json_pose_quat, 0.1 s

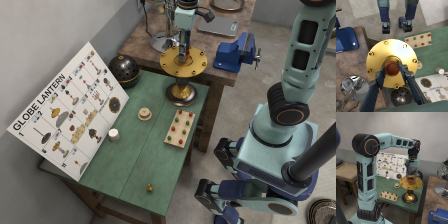R 426 -86 244, 1 0 -100, -19 98 0, 45. Camera 136 575 799, 29 -54 -79, -88 -48 0
{"arm": {"position": [0.426, -0.086, 0.244], "rotation": [0.004, -0.095, 0.995, 0.001], "gripper": 0.045}}

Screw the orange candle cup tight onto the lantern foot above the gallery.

{"arm": {"gripper": 0.059}}
